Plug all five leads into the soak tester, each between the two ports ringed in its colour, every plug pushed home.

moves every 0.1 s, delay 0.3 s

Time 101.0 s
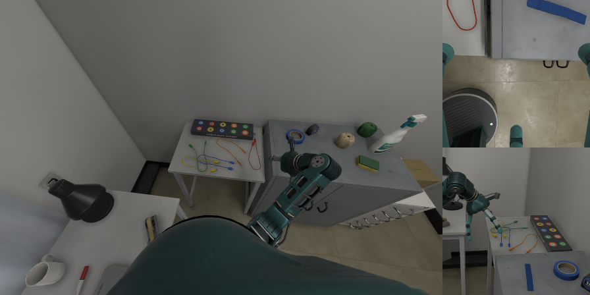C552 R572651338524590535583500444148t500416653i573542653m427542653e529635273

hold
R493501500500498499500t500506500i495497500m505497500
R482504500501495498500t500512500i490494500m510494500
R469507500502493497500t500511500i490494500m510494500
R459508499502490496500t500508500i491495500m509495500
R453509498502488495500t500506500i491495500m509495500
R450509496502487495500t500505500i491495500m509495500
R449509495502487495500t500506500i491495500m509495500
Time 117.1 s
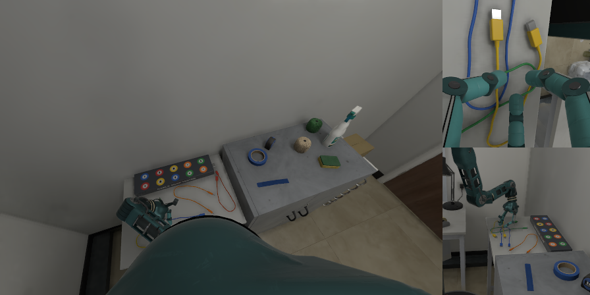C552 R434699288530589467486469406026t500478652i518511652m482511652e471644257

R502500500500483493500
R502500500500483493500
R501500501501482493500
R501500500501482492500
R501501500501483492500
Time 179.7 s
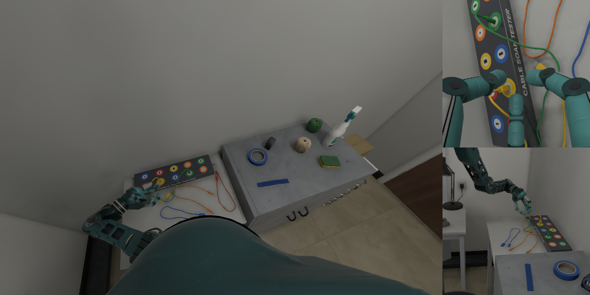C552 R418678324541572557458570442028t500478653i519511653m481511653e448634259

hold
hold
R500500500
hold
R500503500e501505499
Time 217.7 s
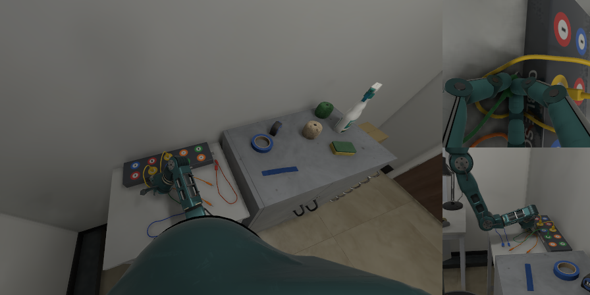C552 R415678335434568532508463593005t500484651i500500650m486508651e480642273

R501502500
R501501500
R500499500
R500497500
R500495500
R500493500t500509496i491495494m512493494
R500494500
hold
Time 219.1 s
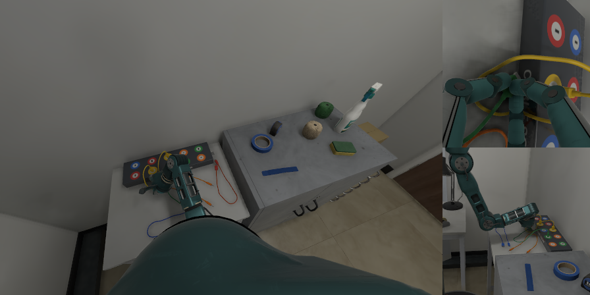C552 R416675334435568533508463593006t500484651i499500650m486508652e481643272

R504495486502516503500
R504497486502517502500
R504499486501518501500
R503500486501518501500
R503501487501517500500
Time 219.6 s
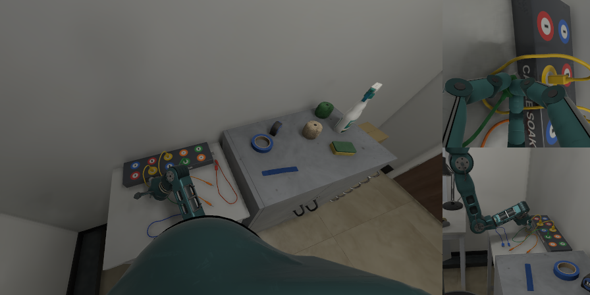C552 R418671329442564551532461586006t500484651i499500650m486508652e486647257

R503501488501517500500
R503501489500518501500
R503501489500518501500
R504501490501517500500
R505502491501517500500
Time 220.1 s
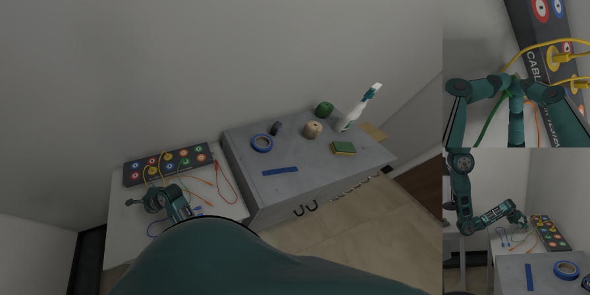C552 R420671322462563568559460570006t500484651i499500650m486508652e492648245

R504502493501517501500
R504503493500517501500
R504505494500518500500
R504506494500518500500
R503506495500517500500
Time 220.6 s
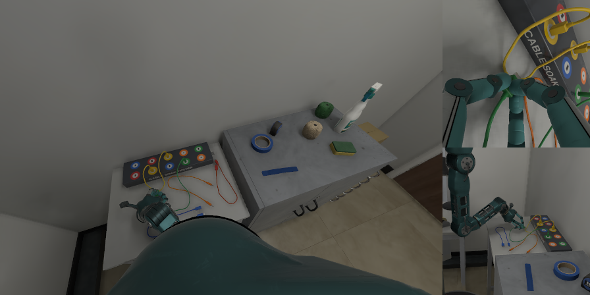C552 R423672318485562577579460547006t500484651i499500650m486508652e495648242

R503507495499515500500
R502509496499512500500
R502510497499509500500
R502507499500505500500
hold
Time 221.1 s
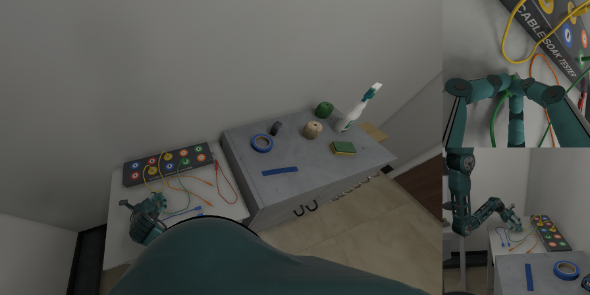C552 R425675315509562578589460521006t500484651i499500650m486508652e492648244

hold
Rt500507497i493496495m509495495
Rt500502499i498499498m503498498
Rt500499500i501500500m499500500
Rt500499500i501501500
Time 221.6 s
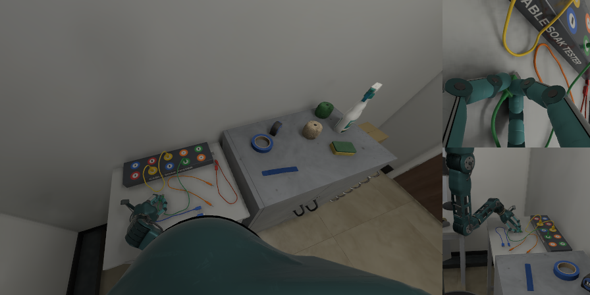C552 R426678315514562577591460516006t500484651i500500650m485508652e492648244

Rt500498500i502501500m499501500
Rt500498500i502501500m498501500
Rt500494500i507504501m495503500
Rt500493500i513507501m495503500
Rt500492501i515509502
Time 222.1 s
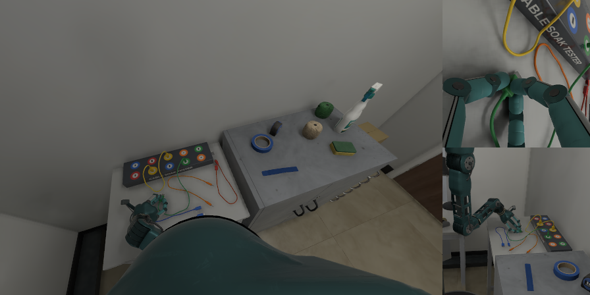C552 R426678314514562577590460516010t500481652i502501650m483510652e492648244

Rt500493502
Rt500493502m499501501
Rt500498501i501500500
Rt500504499i492495497m507496497
Rt500511496i483490492m515491493
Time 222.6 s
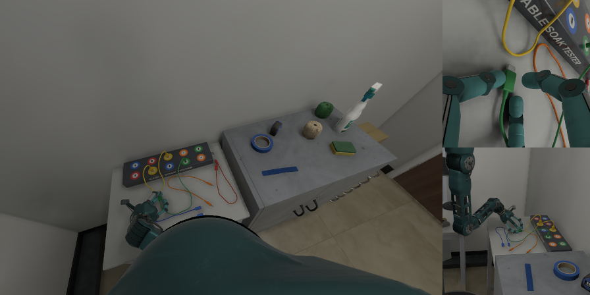C552 R426677315514562577591461516029t500476651i518510652m478512652e492648244

R500499500t500516493i479488487m521488488
R500492500t500511495i486492492m514492493
R500485500t500505499i500500502m505497499
R500479500501499498500t500498502i511507508m497502502
R500477499501496495500t500497502i512507508m496503502
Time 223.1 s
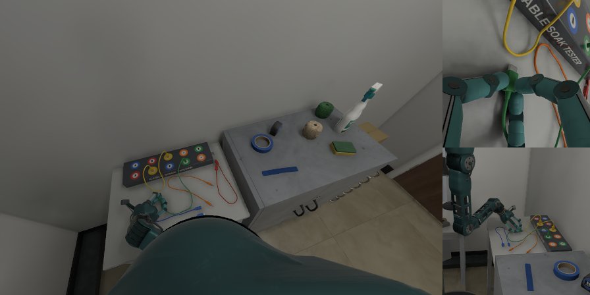C552 R426677314514562577590460516005t500482650i500500643m487507648e492648244

R501483499502493491500m497502502
R502491498504490487500
R502496498505489485500t500498501i509505501m497502501
R501498498504488486500
R501498499504488486500
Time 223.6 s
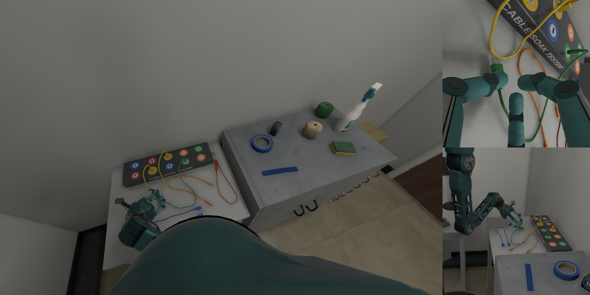C552 R426668314514559580585452521018t500480652i511506651m484510652e489648245

R501498499504488486500
R501499498504488486500
R501499498503488486500
R500498499503488486500
R500498499504488486500
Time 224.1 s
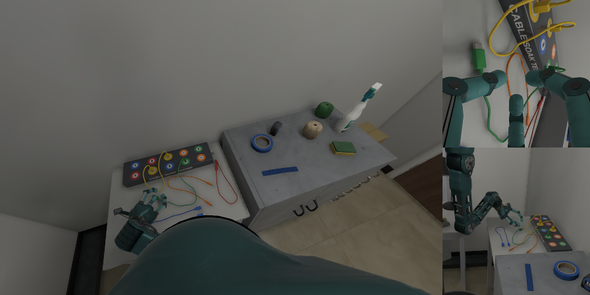C552 R427666313509549587562429534027t500478652i519511652m481511652e490648245

R500499499504488486500
R500499499503488486500
R500498499503488486500
R500498500504488487500
R500498500504488486500
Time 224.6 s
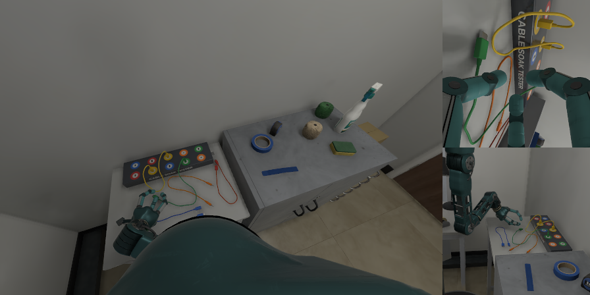C552 R427665313500542591533414539027t500478652i519511652m481511652e490648245

R501498499503488486500
R500497500503488486500
R501498500503489486500
R501498500503489486500
R501498500503488486500
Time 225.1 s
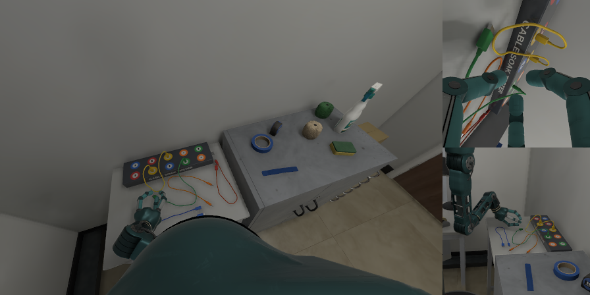C552 R426664312490538592500408538028t500478652i519511652m481511652e491648245

R501498499503488486500
R501498499503488485500
R501498500502489485500
R500498500502489486500
R500499500503489486500
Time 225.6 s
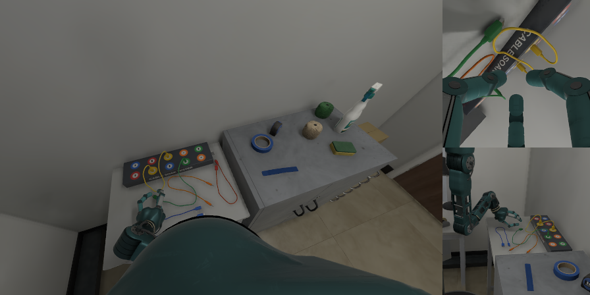C552 R427663312479537591468410529028t500478652i519511652m481511652e492648244

R501499499503488485500
R501499499503489485500
R501499500503489486500
R501499500502489485500
R501499500502489485500
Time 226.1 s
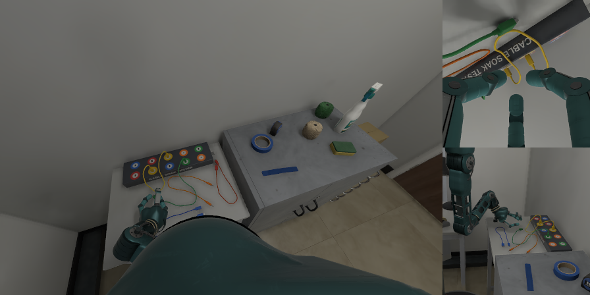C552 R427662312470540587439422515028t500478652i519511652m481511652e492648244

R500499500503489485500
R500500499504489485500
R500500499503489485500
R500499500503490485500
R500499500504490485500
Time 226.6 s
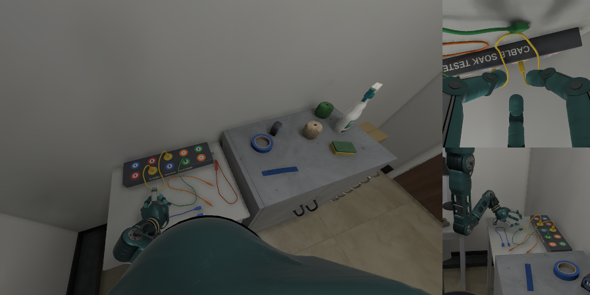C552 R427662312464545582419442497028t500478653i519511652m481511652e492648244

R499500499504490485500
R499499500503490485500
R500499500503490484500
R500499500504490484500
R500499499504490485500
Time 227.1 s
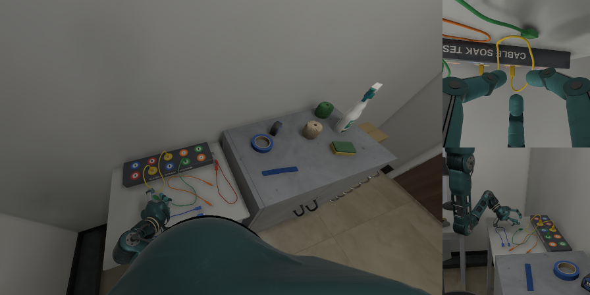C552 R427662311463551577408467477028t500478652i519511652m481511652e492648244

R500499499504490485500
R500500499504490484500
R499500499503491484500
R500499499503491484500
R500499499504491484500
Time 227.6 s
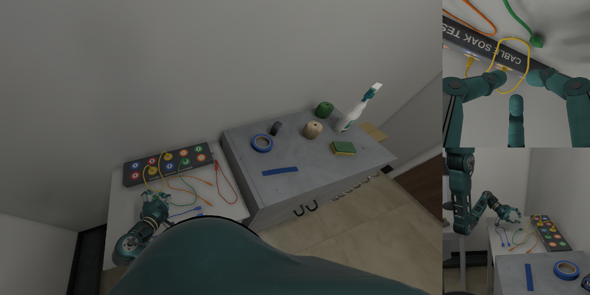C552 R427662311465558573410500457028t500478653i519511652m481511652e492648244

R500500499504491484500
R499500499503491484500
R500499498503491484500
R500499498503491484500
R500499498503491484500
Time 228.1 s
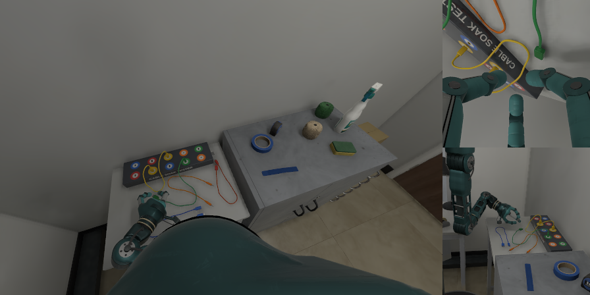C552 R427662310470563572421526444028t500478653i519511652m481511652e491648244

R500499498503491484500
R500500498503491484500
R500500498503492484500
R500499498504492484500
R499498498504491484500
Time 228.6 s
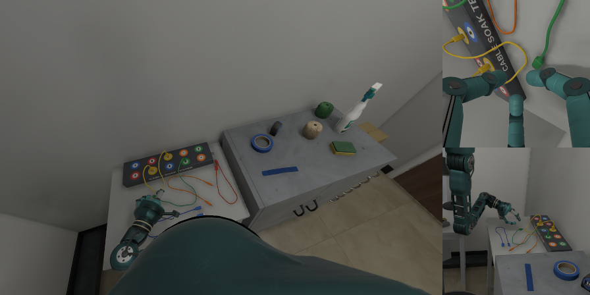C552 R427661309478567571443550435028t500478653i519511652m481511652e492648244

R500499498503491484500
R500499497503491484500
R499499497503492484500
R499499498503492484500
R499499498503492486500
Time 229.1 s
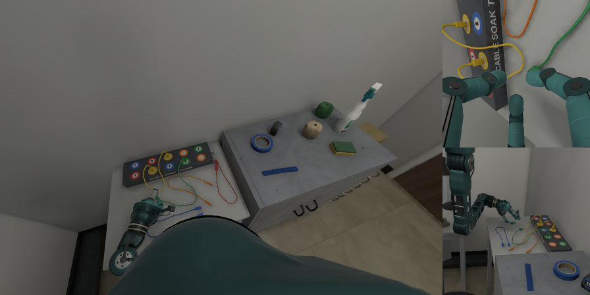C552 R427661308489568572476568431028t500478653i519511652m481511652e493648244

R499499498502493488500
R499499498502495491500
hold
hold
R500500500500500500500
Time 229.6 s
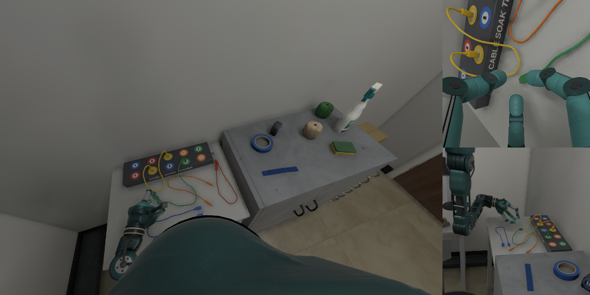C552 R427660307496567574501574433028t500478653i519511652m481511652e493648244

hold
R500500500499500500500
R501500501496500500500
R503501502492501500500
R506503503487503500500
R507504503484503500500
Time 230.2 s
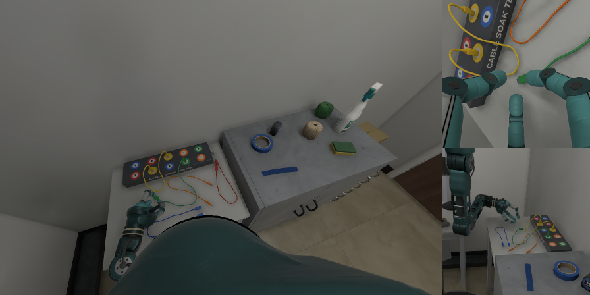C552 R427660307496568573503573432028t500478652i519511652m481511652e493648244

R507505503483503499500
R507505504482503499500
R508506504481503500500
R507507504482503500500
R507508504482503500500
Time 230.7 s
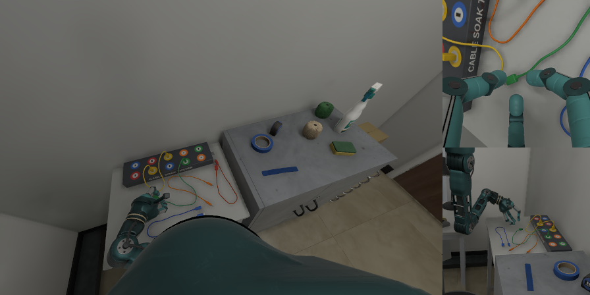C552 R431663308500588547499547412028t500478653i519511652m481511652e488648245

R507509505481503500500
R506510505481503500500
R506510505482503501500
R505511505482502501500
R505512505482502501500
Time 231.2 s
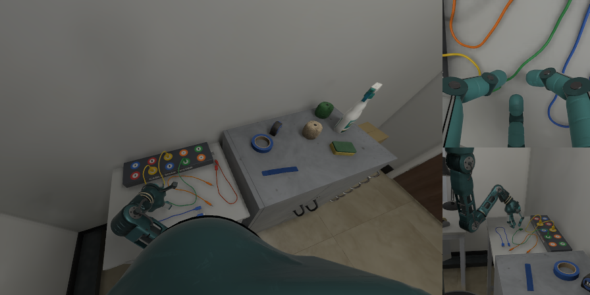C552 R434668309501598517495517402028t500478653i519511652m481511652e481647251

R505513505483503501500
R504513505485503501500
R502511504488503501500
R501509502491502501500
R500506500
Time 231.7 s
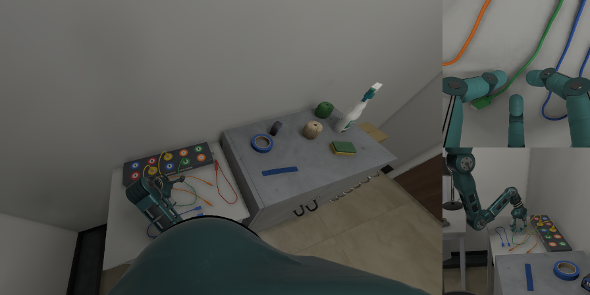C552 R437675311498599483490483402028t500478653i519511652m481511652e477645260

R500505498499501500500
R498503496
R496502493
R494501489
R491501485
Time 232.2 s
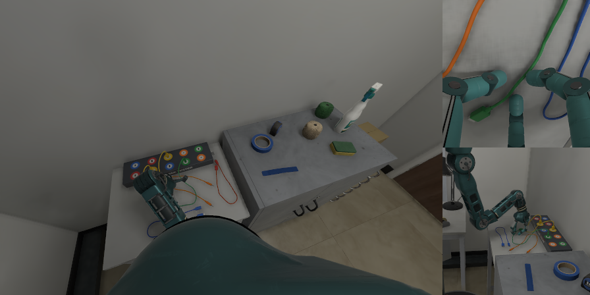C552 R436678310497597477488477403027t500478652i519511652m481511652e476645262

R488501482
R486501480
R484501478
R482501478
R482501478
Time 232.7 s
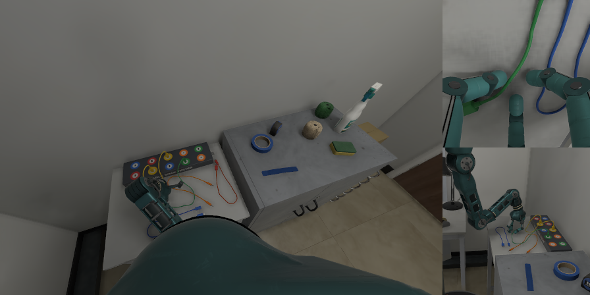C552 R431678303497597478488478403027t500478652i519511652m481511652e476645259

R482501480t500499500
R483501482
R485501486
R489501490t500498501
R493500494
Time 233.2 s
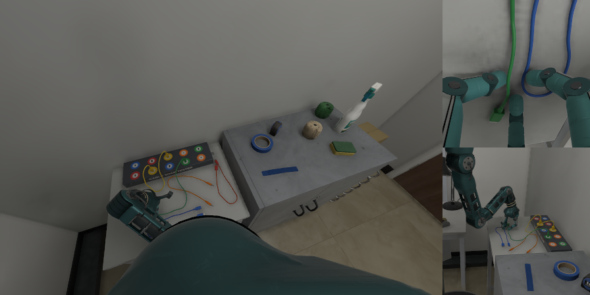C552 R422678292498597478488478403027t500479652i519511652m481511652e473645256

R497498498
R499496502
R501491505
R502488507501499501500t500501500
R501490505505497501500
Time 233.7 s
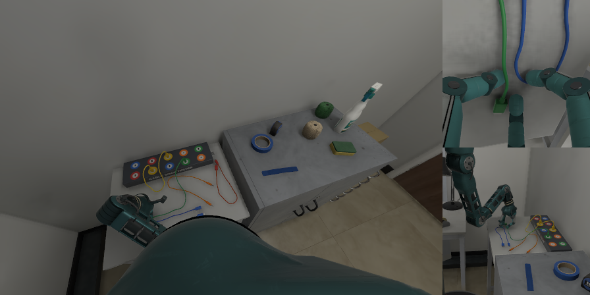C552 R419677289498597477488477403028t500477653i519511652m481511652e471644256

R500494502509496502500
R500497500513494503500
R500497500515493503500
R500496501516492503500
R500496502516492504500
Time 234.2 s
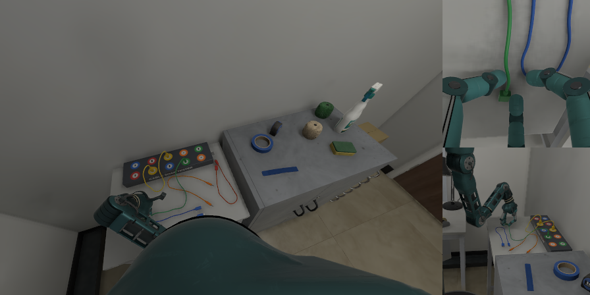C552 R419673292496599489494489401028t500478653i519511652m481511652e473645254

R500496502516492504500
R500496502516492504500
R501496503516492504500
R501496504515492503500
R501496504515492503500
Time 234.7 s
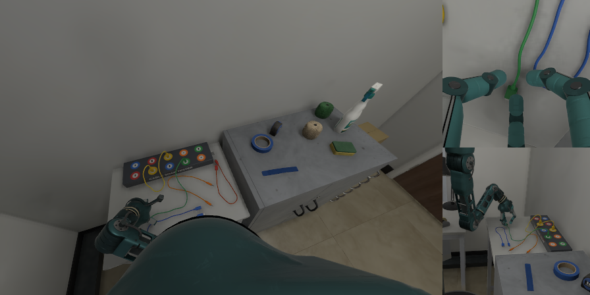C552 R419671293489598518509519402028t500478653i519511652m481511652e483648247

R501495504516491503500
R502494505516491503500
R502493505516491504500
R502492505515491504500
R502491505515491503500
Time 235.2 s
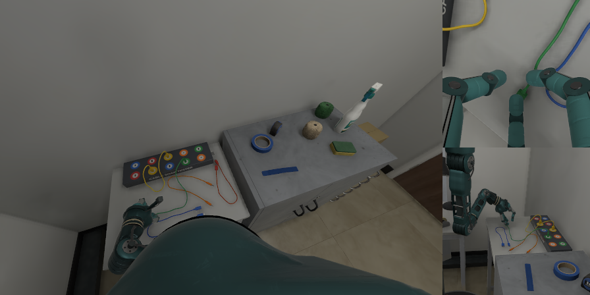C552 R419667297478586545523550416028t500478653i519511652m481511652e496648243

R502489505515491502500
R502489505514492502500
R502491504511494502500
R501493503508495501500
hold
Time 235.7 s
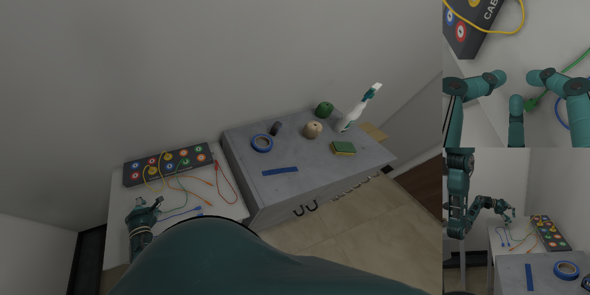C552 R420662300467572561531569435028t500478653i519511652m481511652e508647241

hold
hold
R500502499497501502500
R499503499493502503500
R498503498489504504500
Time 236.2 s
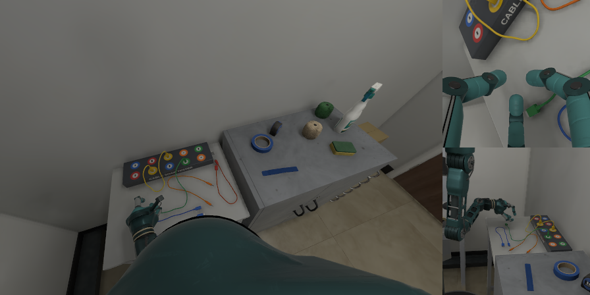C552 R420660301463567564533574442028t500478653i519511652m481511652e511646240

R498503498486505505500
R498504498484505506500
R498505498483505506500
R498506497483506505500
R499506497484506505500
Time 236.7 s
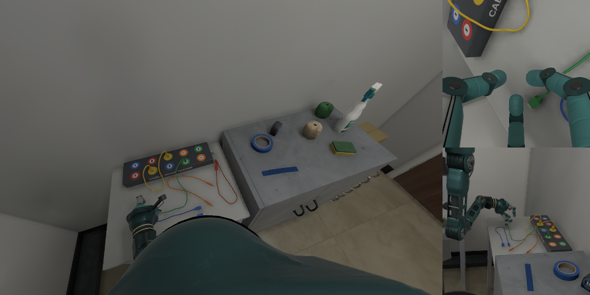C552 R419662299461576552523563425028t500478653i519511652m481511652e507647240

R499505498484506505500
R499505498483506505500
R500505498483506505500
R501505498483506504500
R501504498483506504500
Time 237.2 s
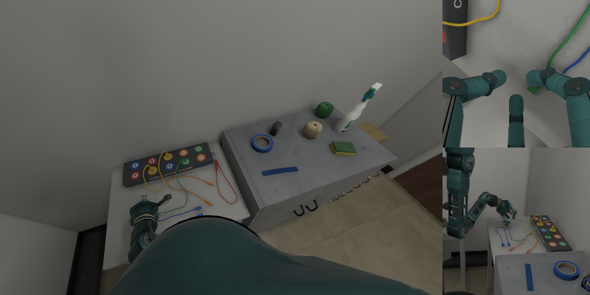C552 R418666297457585531508538408028t500478653i519511652m481511652e501648241

R501504498483506504500
R500503499484506504500
R500502498484506504500
R500501498483506505500
R500501498483505505500
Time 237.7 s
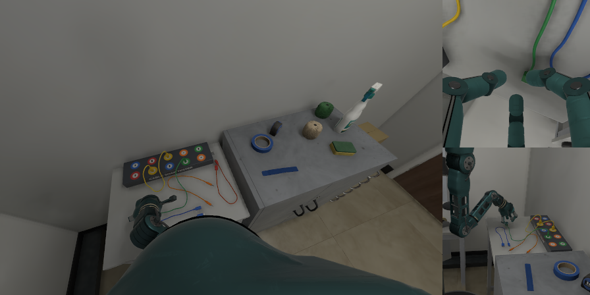C552 R418668296452587509495507400028t500478653i519511652m481511652e496648242

R499502498484505504500
R497503498486504504500
R494506498489503503500
R493509497492502502500
R495507498495502501500
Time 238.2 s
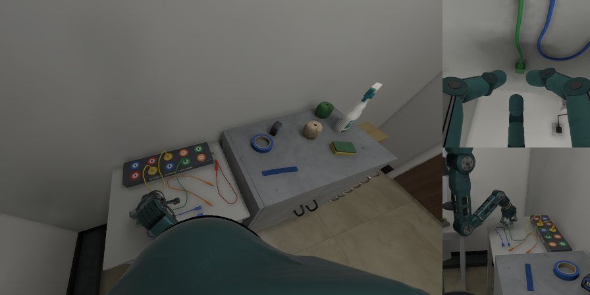C552 R417669294444582488487477404028t500478653i519511652m481511652e491648245

hold
R500500500500500500500
hold
R499500499
R494504498
R489507496
R488507496501499501500
